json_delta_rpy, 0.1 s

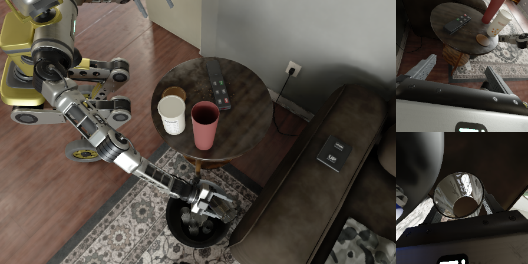R 575 -647 397, 85 -42 -31, 52 56 64, 76. L 422 84 745, 36 -77 -53, -87 -48 11, 110. Camera 444 -819 1430, 7 45 -89, 99 -15 0

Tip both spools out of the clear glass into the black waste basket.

{"right": {"position": {"x": 0.6, "y": 0.8, "z": 0.4}, "rotation": {"roll": -2.3, "pitch": 0.3, "yaw": 0.4}, "grip": 0.63}}
